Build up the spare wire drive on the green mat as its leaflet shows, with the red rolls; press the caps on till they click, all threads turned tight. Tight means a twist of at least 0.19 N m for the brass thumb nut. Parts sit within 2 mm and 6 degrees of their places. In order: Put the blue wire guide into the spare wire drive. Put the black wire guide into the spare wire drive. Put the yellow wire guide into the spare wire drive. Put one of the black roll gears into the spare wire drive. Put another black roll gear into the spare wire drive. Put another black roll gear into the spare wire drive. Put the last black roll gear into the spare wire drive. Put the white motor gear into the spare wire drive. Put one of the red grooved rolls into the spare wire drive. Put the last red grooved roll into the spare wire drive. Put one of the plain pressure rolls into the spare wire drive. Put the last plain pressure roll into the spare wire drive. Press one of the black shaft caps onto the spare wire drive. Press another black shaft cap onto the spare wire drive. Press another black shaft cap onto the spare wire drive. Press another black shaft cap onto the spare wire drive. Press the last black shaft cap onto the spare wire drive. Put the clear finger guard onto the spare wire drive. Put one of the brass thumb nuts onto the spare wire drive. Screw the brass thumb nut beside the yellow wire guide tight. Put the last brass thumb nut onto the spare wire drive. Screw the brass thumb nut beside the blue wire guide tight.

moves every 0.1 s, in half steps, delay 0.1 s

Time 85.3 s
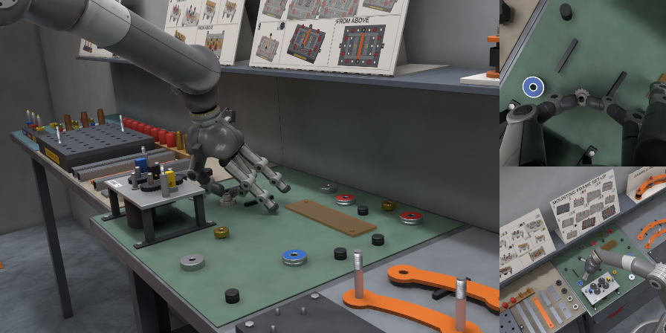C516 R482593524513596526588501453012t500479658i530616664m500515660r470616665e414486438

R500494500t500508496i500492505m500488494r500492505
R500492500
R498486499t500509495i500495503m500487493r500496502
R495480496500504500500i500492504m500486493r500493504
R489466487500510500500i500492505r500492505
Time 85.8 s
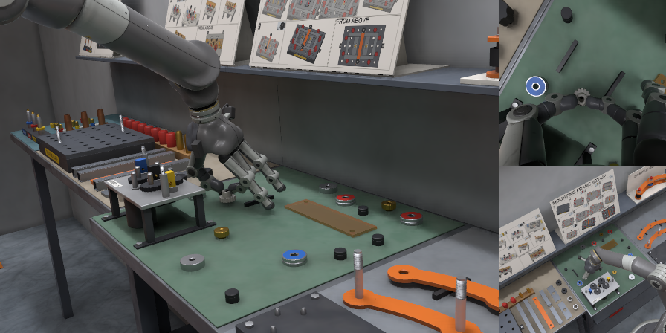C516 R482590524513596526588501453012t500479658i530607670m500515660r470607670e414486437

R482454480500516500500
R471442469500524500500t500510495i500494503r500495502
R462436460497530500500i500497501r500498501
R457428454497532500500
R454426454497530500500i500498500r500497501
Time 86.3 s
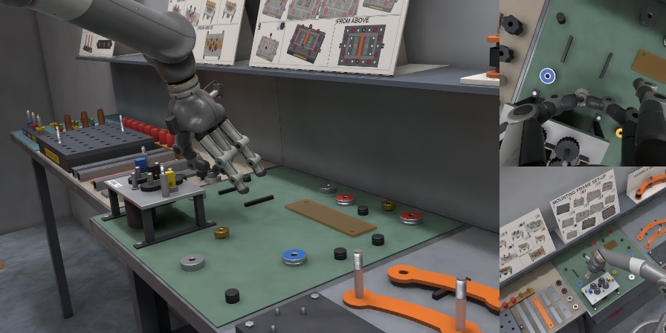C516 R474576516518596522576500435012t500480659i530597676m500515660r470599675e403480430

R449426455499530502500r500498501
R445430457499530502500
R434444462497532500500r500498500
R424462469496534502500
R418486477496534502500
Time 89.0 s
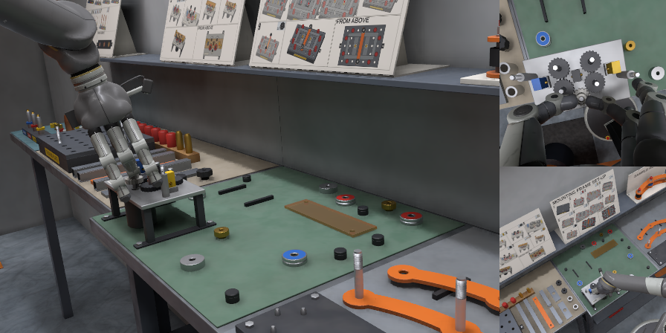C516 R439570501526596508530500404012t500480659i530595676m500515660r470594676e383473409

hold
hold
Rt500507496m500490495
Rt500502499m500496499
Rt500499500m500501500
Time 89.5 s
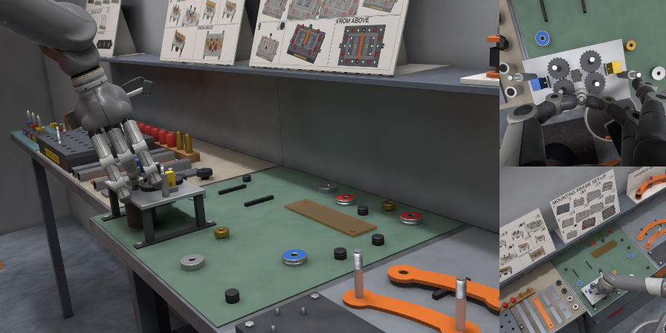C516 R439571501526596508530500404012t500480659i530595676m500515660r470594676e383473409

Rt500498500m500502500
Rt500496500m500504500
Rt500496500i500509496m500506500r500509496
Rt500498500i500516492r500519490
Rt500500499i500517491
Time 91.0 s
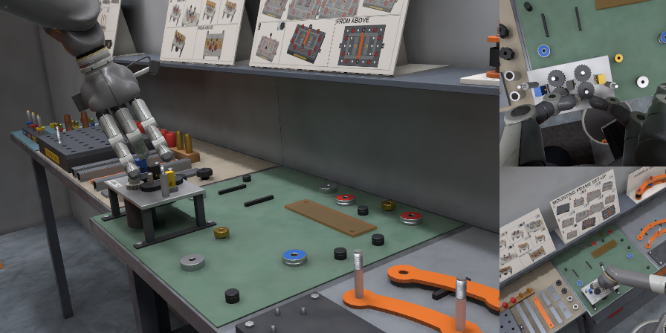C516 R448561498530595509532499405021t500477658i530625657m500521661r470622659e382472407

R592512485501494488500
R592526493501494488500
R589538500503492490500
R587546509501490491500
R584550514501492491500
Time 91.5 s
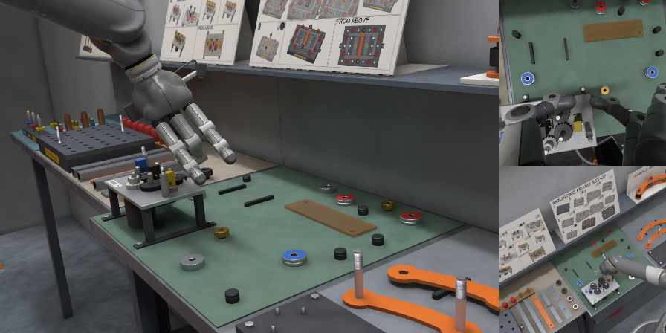C516 R473567496538592513538497408021t500477658i530625657m500521661r470622659e388473412

R580552519503492492500
R579554520503490492500
R581554522502490494500
R581550524502490494500
R583544526505490494500
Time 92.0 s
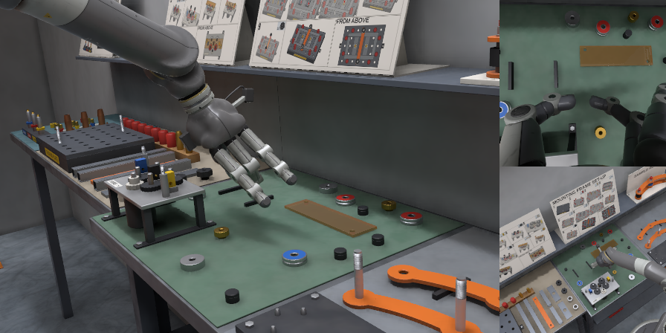C516 R496581502541590517546495411021t500477658i530625657m500521661r470622659e401478426

R585538522506490492500
R590530519504490491500
R591522517504488491500
R594512514504488491500e566532504
R590504509504488491500e562532496
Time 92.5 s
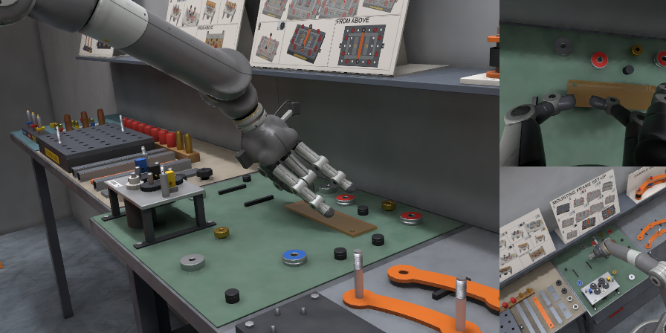C516 R520589507545586523555494416021t500477658i530625657m500521661r470622659e418487435

R578498505506490492500
R561496505506492492500
R540496502
R523500502502498497500
hold
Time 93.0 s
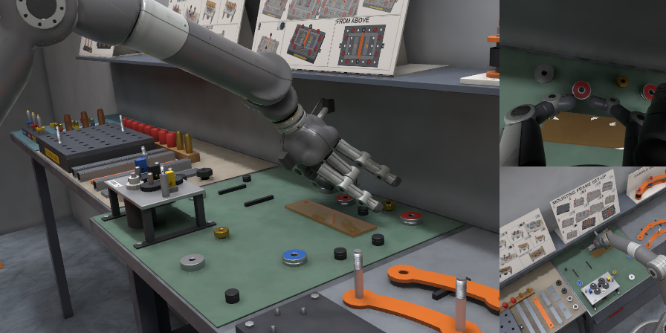C516 R538589508548583529560493420021t500477658i530625657m500521661r470622659e430494434

hold
hold
R500500500
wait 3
R499502502t500492500m500508499
R500504503t500487501m500512499
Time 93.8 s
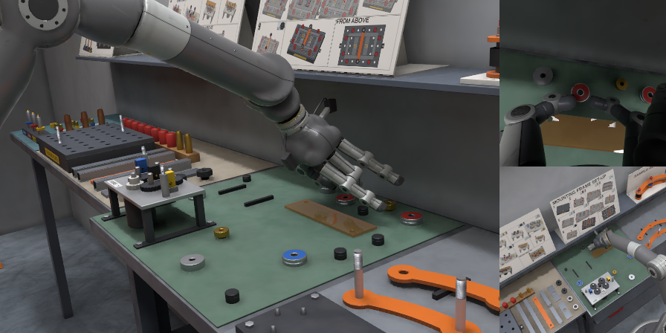C516 R539589508548583530560493420021t500476658i530625657m500521661r470622659e431494434

R502506504
R504508505t500493501
R505512506
R507514507t500499499
R508514506
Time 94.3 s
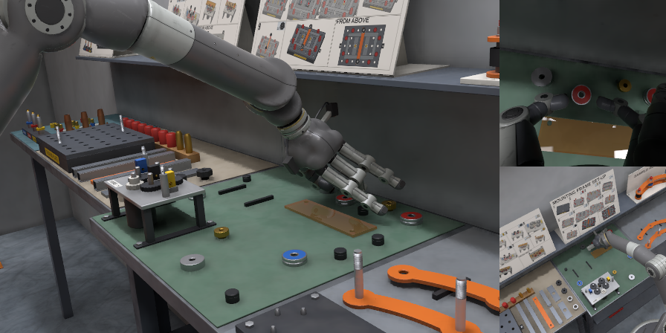C516 R540592509548583529560493420045t500464658i530625657m500533660r470622659e432496435

R508514506
R506512505
R505510506
R502506504
R502504501
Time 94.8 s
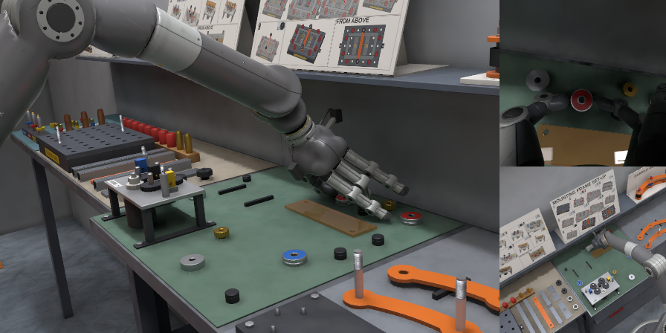C516 R541595511548583529560494420045t500464658i530625657m500533660r470622659e435498437

hold
Rr500503497
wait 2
Rt500503500m500495500
Rr500503497
Rt500504500
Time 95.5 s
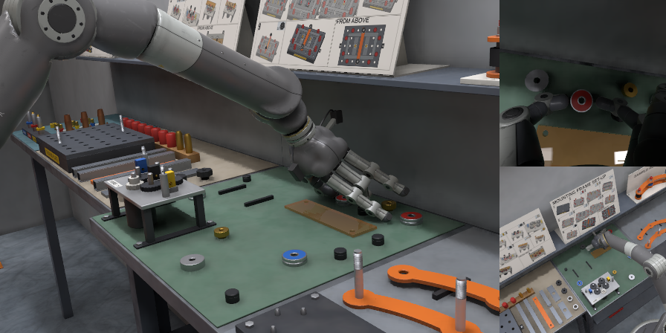C516 R542595511548583529560493420042t500465658i530625657m500531660r470622659e435498437

Rt500506500m500495500
Rm500495500
Rt500504500
Rt500498500m500495500
Rt500500499m500497499r500502498
Rt500504498i500497503m500492497r500499500
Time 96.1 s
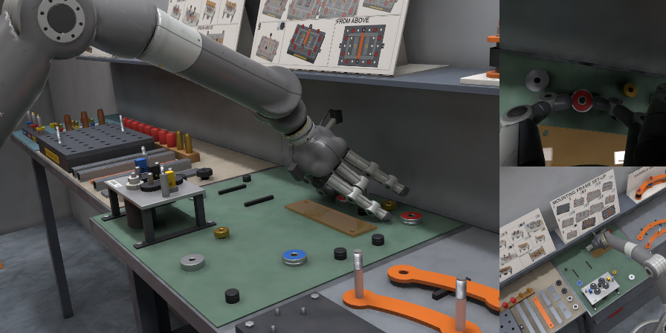C516 R542595511548583529560493420032t500470658i530625657m500525660r470622660e435498437

Rt500509497i500493506m500488494r500496503
Rt500509496i500491508m500487493r500493506
R500500503t500511496i500492506m500485493r500492506
R499498504i500492506r500492506
R499496502i500493505r500491506
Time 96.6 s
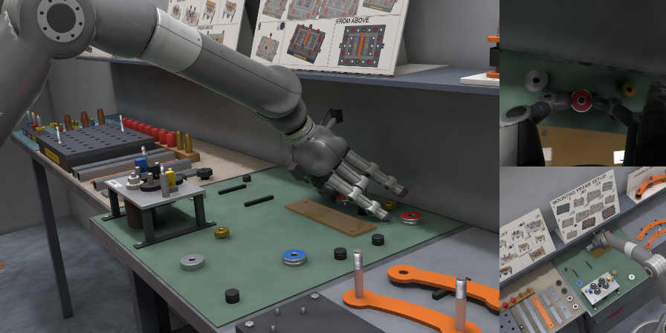C516 R542595511548583529560493420031t500470658i530616665m500524660r470618663e435498438

R497490500502498501500
R494486498r500492505
R480482493502492501500i500501499r500492505
R463480483502484501500t500508496m500486494r500492505
R443478473502478501500t500507497m500488495r500492505
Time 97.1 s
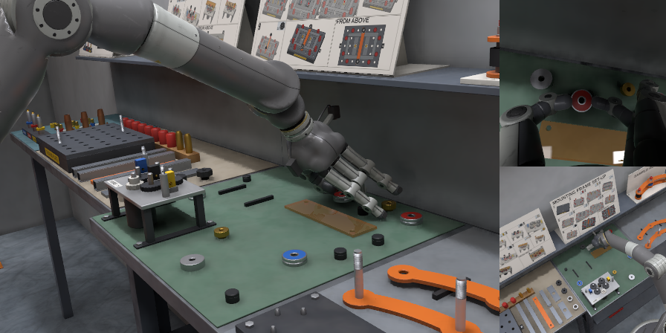C516 R540592510547583530563493422031t500470658i530606672m500525660r470608670e434496435

R425482470502472501500t500508496m500486494r500493504
R415484470500468503500t500509496m500485493r500496502
R411482473500466503500t500510495m500484492
R408474480499464504500r500499500
R409464489499464504500r500498500
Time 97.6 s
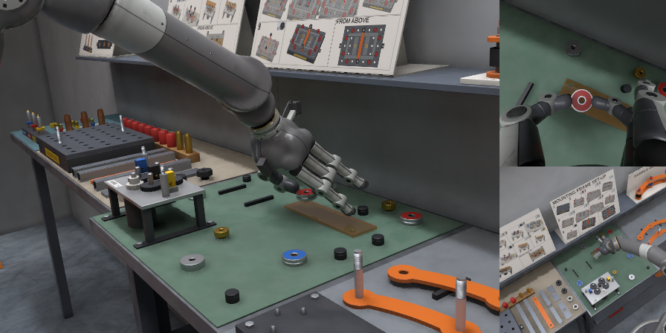C516 R519587503537583542581494441031t500470658i530603674m500524660r470599675e425486418

R412454498499468504500e464476451
R416446506499470504500t500510496r500497501e458478462
R419442510500470503500
R418440514500470503500
R417442512499470504500
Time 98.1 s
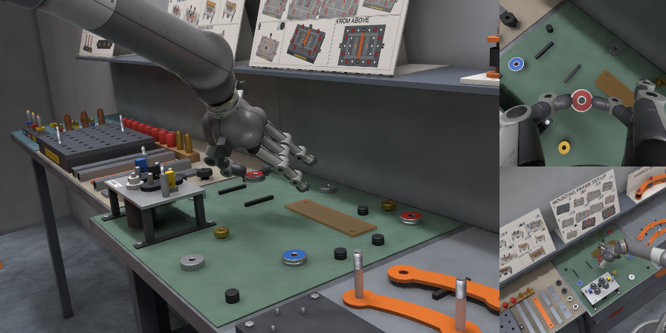C516 R495575503522583551594495468031t500470658i530603674m500524660r470596676e413478406

R413450508499470504500
R408462500499468504500
R405472491499466504500
R406482483499464504500
R408494477499464504500
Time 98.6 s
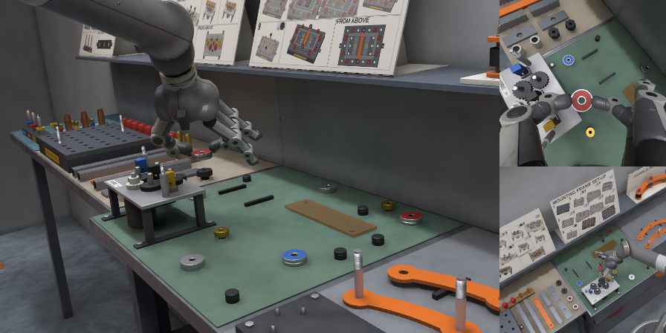C516 R470563504505584554600496496030t500470659i530603674m500524660r470595676e395474406

R415502478499468504500
R431508479499474504500
R452514485498480503500
R473514490499488502500
R488510496
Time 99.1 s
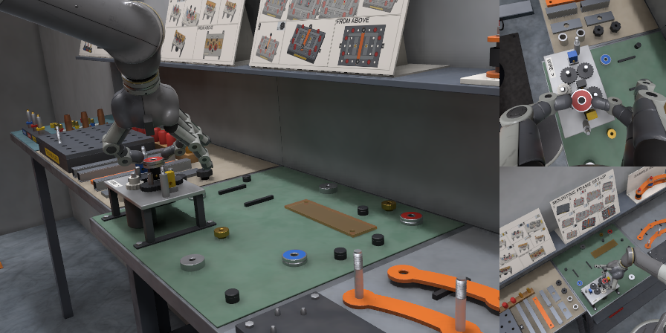C516 R449564498490584553597498522030t500470659i530603674m500524660r470595676e381473408

hold
hold
R501500498499500502500
hold
hold
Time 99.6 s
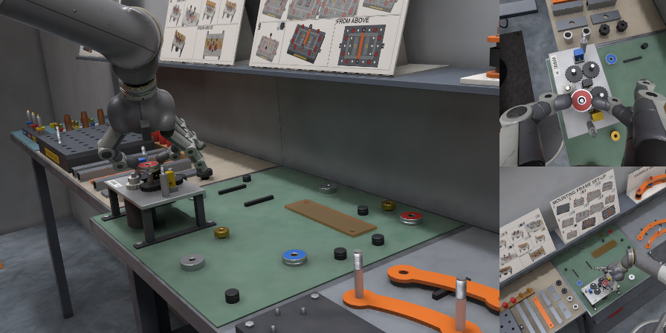C516 R448566498488584552597498524030t500470659i530603674m500524660r470595676e381473408

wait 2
R501502498
R501506498
R501510498
R500512500
R500514500
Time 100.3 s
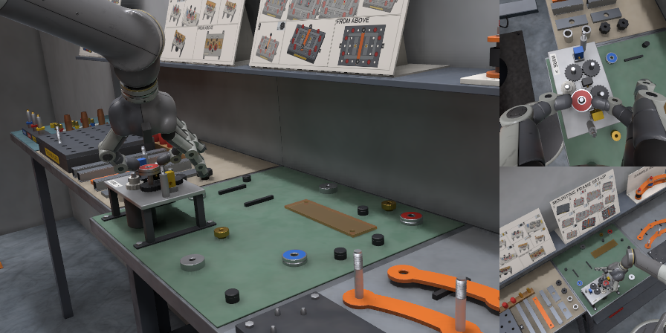C516 R448567498488584552597499524030t500470659i530603674m500524660r470595676e382473408

R500516500
R498514499
hold
hold
hold
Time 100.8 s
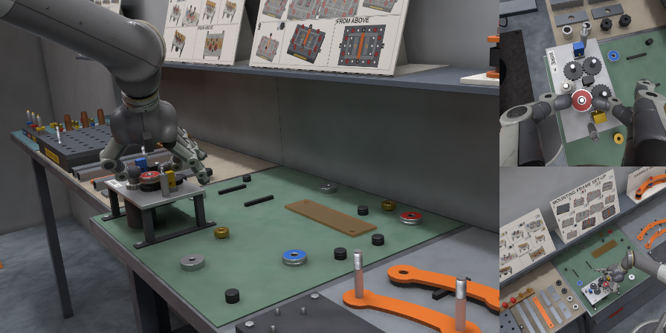C516 R448571498488584552597499524030t500471659i530603674m500524660r470595676e384473408

R500500500t500505498i500503498m500492497
Rt500499500i500501500m500499500
Rt500498500m500502500
Rt500497500m500503500
Rt500495500i500504497m500506500r500505497
Rt500498500i500513491r500516492
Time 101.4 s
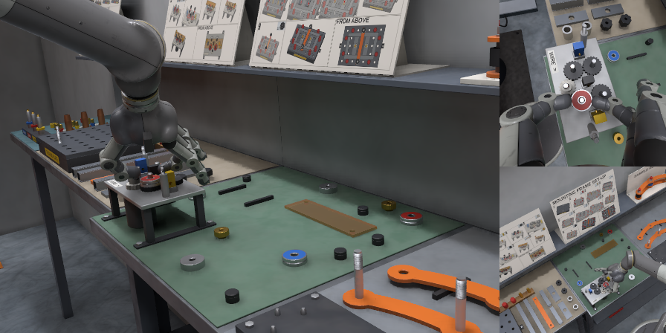C516 R448571498488584552597499524033t500469659i530603673m500526661r470595676e384473408

Ri500514491r500517491
Rt500501499i500514490r500520487
Ri500510492r500514490
Rr500511491
R501496498i500505496r500506495
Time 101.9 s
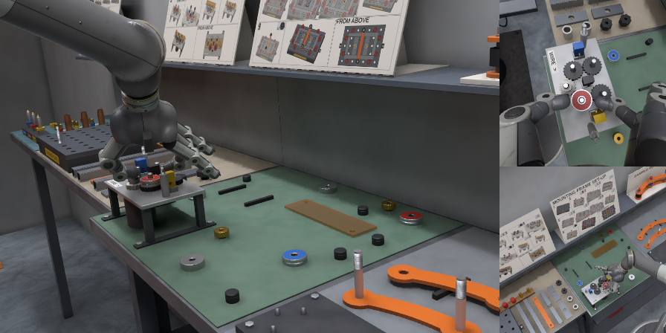C516 R448571498488584552597499524039t500467658i530620662m500530661r470618663e384473408

R503488500i500503497
R513478499r500505496
R527468500500502500500i500503497r500504497
R550468499502508501500r500502498
R574474497503512500500
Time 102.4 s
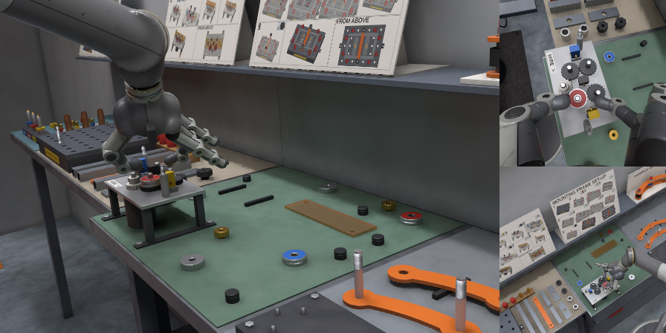C516 R451566497489584552597498524039t500468658i530622660m500530661r470625657e384473407

R591484494503514500500i500504496
R595496492503518500500r500502498
R594508489502522497500
R593518488502524497500i500503497e559512484
R592526485504526498500
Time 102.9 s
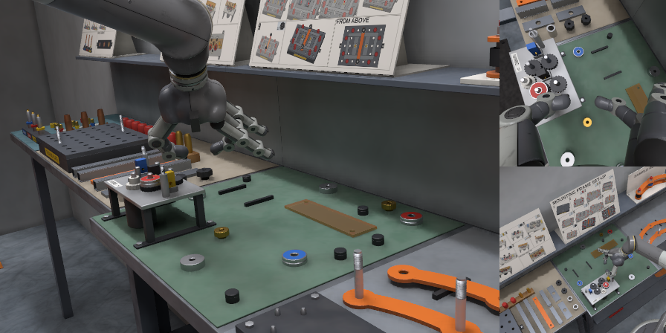C516 R475563496497583555600498509039t500468658i530622660m500530661r470623659e400475404

R590532481504530498500i500503497
R585536482502530497500
R585538482504530495500
R586540481504532495500i500503497
R582542478504534495500
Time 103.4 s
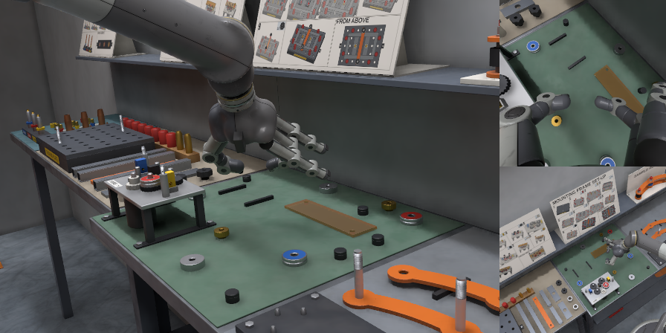C516 R500572491512582556598497482039t500468658i530621660m500530661r470623659e415479401

R582542478502534494500
R584542477502534494500i500503497
R584538480502534494500
R586534481502534494500i500503497
R589528480503534492500i500503497
